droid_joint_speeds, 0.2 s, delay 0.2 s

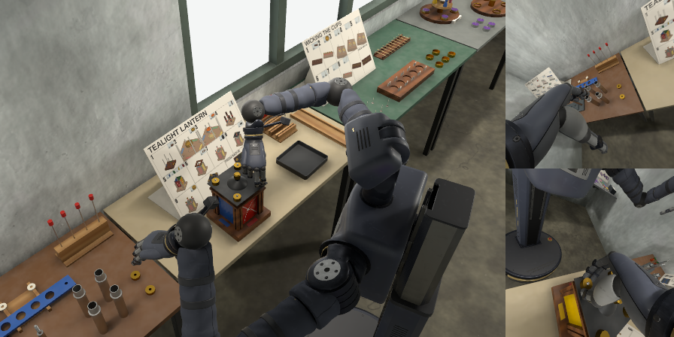R joints 96 49 -91 103 128 -77 -67, 433 -139 189, -1 0 -100, -48 88 0, 18, tips 15 29 124, 24 62 126, 6 62 125, -10 43 56, -22 42 51. L joints 67 63 -18 119 76 -114 37, 443 343 347, 0 0 -100, -100 0 0, 96, tips 15 12 123, 21 -106 124, 4 -106 125, -13 -107 122, -28 -104 102. Torso joints 604. Base. Camera -26 826 1287, 32 -64 -70, -90 -45 0

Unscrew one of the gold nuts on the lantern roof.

[0.31, 0.43, -0.32, 0.65, -0.65, 0.95, 1.74, 0.71, -0.001, -0.009, 0.000, 0.000, 0.014, 0.000, 0.000, 0.014, 0.000, 0.000, 0.000, 0.000, 0.000, 0.000, 0.000, -0.03, 0.02, 0.01, 0.01, 0.01, 0.02, 0.00, 0.00, 0.000, 0.000, 0.000, 0.000, 0.000, 0.000, 0.000, 0.000, 0.000, 0.000, 0.000, 0.000, 0.000, 0.000, 0.000, 0.004, 0.000, 0.000, 0.00]
